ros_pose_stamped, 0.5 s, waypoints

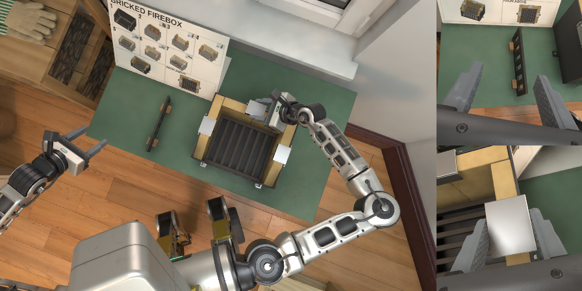R 447 -350 201, 40 54 -74, 80 -60 0, 46. L 478 140 324, 44 -54 -72, -77 -64 0, 59. Base. Camera 273 -179 1184, 10 -2 -100, -28 -96 -1
right_pose: {position: {x: 0.4469, y: -0.3499, z: 0.2012}, orientation: {x: -0.836, y: -0.415, z: -0.321, w: 0.161}}
right_gripper: {position: 0.0456}
left_pose: {position: {x: 0.4782, y: 0.1400, z: 0.3242}, orientation: {x: 0.838, y: -0.394, z: 0.340, w: 0.163}}
left_gripper: {position: 0.0592}
base: {forward: 0.0000, left: 0.0000, turn_left: 0.000}

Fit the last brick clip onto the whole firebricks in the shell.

right_pose: {position: {x: 0.4462, y: -0.3508, z: 0.1720}, orientation: {x: -0.837, y: -0.416, z: -0.319, w: 0.158}}
right_gripper: {position: 0.0355}
